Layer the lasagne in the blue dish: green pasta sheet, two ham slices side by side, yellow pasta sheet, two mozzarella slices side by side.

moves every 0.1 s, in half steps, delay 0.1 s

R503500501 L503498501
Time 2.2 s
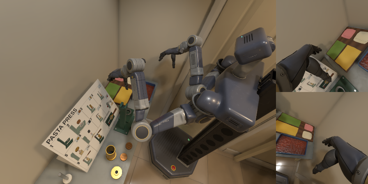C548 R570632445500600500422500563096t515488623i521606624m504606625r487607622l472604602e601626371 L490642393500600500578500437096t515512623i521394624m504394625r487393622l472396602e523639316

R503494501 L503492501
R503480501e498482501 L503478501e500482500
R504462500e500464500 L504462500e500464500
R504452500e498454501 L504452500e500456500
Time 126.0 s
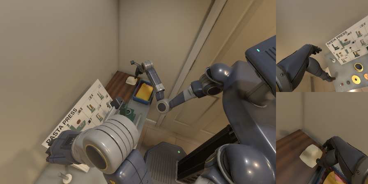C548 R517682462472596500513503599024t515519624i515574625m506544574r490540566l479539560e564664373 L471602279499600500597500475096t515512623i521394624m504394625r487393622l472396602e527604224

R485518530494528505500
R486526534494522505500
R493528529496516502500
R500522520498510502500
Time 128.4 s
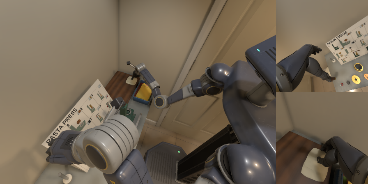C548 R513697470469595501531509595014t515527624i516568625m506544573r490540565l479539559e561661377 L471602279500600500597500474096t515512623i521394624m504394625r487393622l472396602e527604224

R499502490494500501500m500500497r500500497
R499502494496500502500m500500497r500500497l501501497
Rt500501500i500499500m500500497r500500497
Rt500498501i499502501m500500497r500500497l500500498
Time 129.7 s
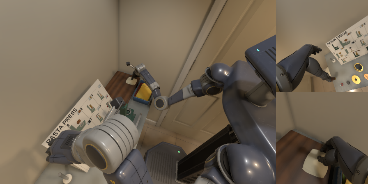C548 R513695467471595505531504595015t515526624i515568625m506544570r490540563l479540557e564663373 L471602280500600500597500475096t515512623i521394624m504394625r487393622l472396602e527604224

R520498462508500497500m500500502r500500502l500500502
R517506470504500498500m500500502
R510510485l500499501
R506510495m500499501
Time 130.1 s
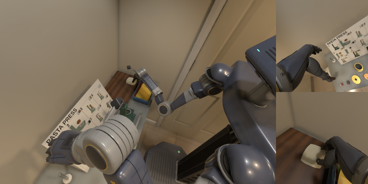C548 R516695460472596510531499595023t515520625i515573626m507544573r490540566l478540559e569667369 L471602279500600500597500475096t515512623i521394624m504394625r487393622l472396602e527604224

Rm500499501
R498504500
R490504503
R481502506l501500500
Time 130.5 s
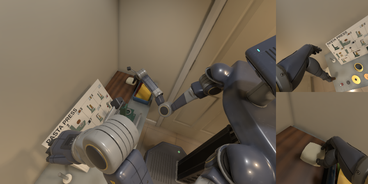C548 R516696460473596510531499595023t515520625i515573626m507543574r490540566l478539559e569667369 L471602279499600500597500475096t515512623i521394624m504394625r487393622l472396602e527604224

R473502511500500502500
R471502513
R469500511
R467500512
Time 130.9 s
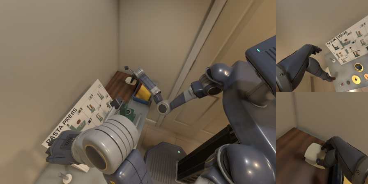C548 R510696462472596510531499595023t514520625i515573626m507543574r490540566l479539559e565664371 L471602279500600500597500475096t515512623i521394624m504394625r487393622l472396602e527604224

R467500512
R473500511t501501500
R481500508i500500499
R490496505
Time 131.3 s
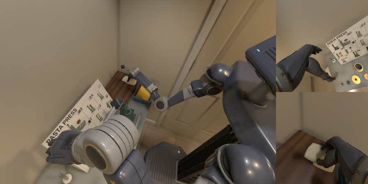C548 R504696464472596510531499595023t514520625i515573626m507543574r490540566l479539559e561661375 L471602279500600500597500475096t515512623i521394624m504394625r487393622l472396602e527604224

R498492502
R494482503
R485472506i500500501
R481472508
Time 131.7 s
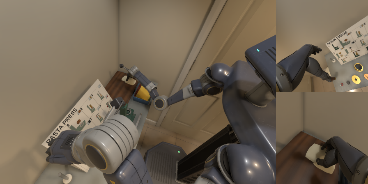C548 R501694465472596510531499595022t515521625i515573625m507543574r490540566l479539559e559659376 L471602279500600500597500475096t515512623i521394624m504394625r487393622l472396602e527604224

R481480508
R487488505
hold
R502498500
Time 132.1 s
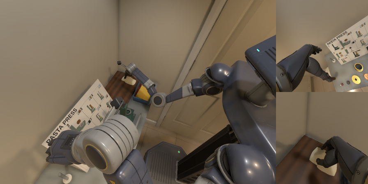C548 R497690466472596510531499595022t515521625i515573626m507543574r490540566l479539559e556656378 L471602279500600500597500475096t515512623i521394624m504394625r487393622l472396602e527604224

hold
hold
hold
R504504504498512500500t500495500i500505500
R507510505498520500500t500487500i500513500
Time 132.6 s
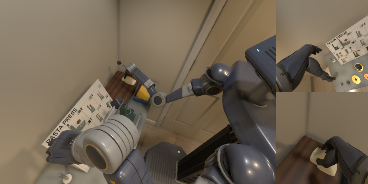C548 R498690466473596511534499594024t515520625i515574626m507543574r490540566l479539559e556655378 L471602279499600500597500475096t515512623i521394624m504394625r487393622l472396602e527604224

R507512505500514500500t500479500i500520500
R504514502t500482500i500517500
R502514500
R502512500i500503499
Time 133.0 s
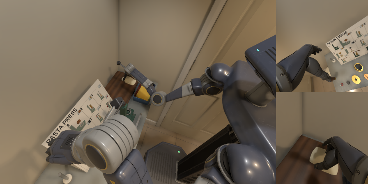C548 R498694467473596512540499592056t515499625i515595626m507543574r490540566l479539559e556655379 L471602279500600500597500475096t515512623i521394624m504394625r487393622l472396602e527604224

R502512502
R502512500
R502512500
R502510500
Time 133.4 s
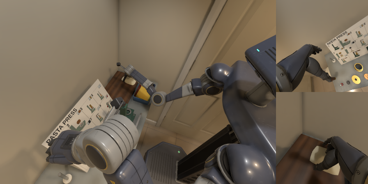C548 R498696467473596512540499592057t515498625i515596625m507543574r490540566l479539559e557656380 L471602279500600500597500475096t515512623i521394624m504394625r487393622l472396602e527604224

hold
hold
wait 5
R502500498t500507499i500490500
R502500498502500500500t500511499i500487500
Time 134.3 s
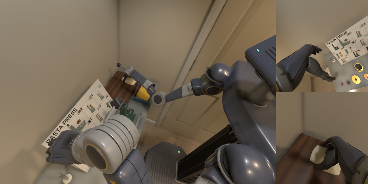C548 R498697467473596512540499592054t515499625i515593625m507543574r490540566l479539559e557656380 L471602279500600500597500475096t515512623i521394624m504394625r487393622l472396602e527604224

Rt500511500i500487500
Rt500513500i500487500
Rt499513500i500488500
Rt499511500i500488500
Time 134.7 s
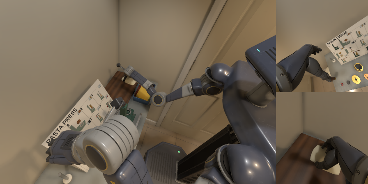C548 R498697467473596513540498592032t516513624i515576625m507543574r490540566l479539559e557656379 L471602279499600500597500475096t515512623i521394624m504394625r487393622l472396602e527604224

Rt499510500i500488500
Rt500509500i501488500
Rt500510500i501487500
Rt500511500i501493500
